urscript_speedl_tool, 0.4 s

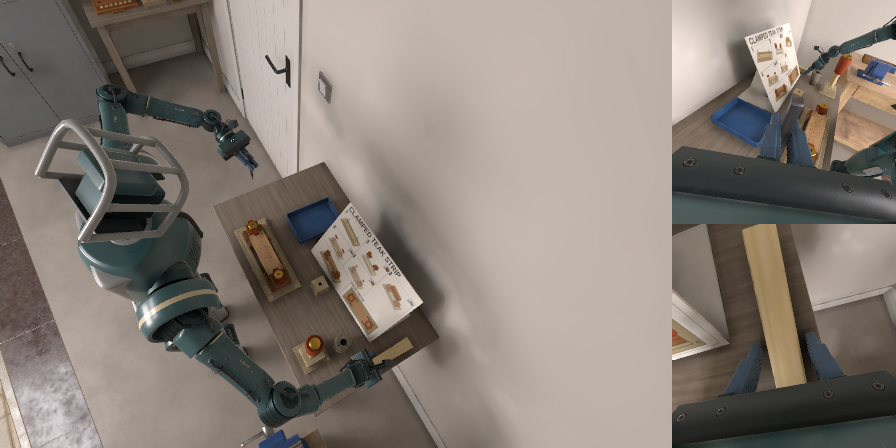R 277 1373 167, 46 85 26, 48 1 -88, 53. L -183 1098 786, 71 34 -62, -66 0 -75, 8. Base. Camera 2189, 9 88 46, 99 -10 0

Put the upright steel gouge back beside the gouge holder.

speedl(in_tool([0.024, -0.002, -0.043, 0.00, 0.00, -0.01]), a=5) # right
rq_move(131) # right
speedl(in_tool([0.004, 0.016, 0.071, -0.05, 0.00, 0.02]), a=5) # left
rq_move(254) # left
set_base([0.000, 0.000, 0.000])
